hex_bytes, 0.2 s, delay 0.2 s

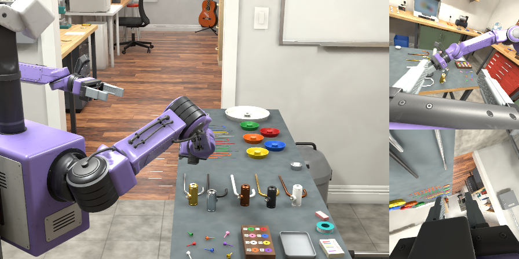R -14 697 1725, -21 55 81, -97 -18 -13, 40. L -266 474 1708, 91 15 -38, -37 -12 -92, 94. Camera 814, 0 33 94, 100 -1 0

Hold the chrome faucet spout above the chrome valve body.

83B80E8A18E88F67DC91E8008007FF800800800000
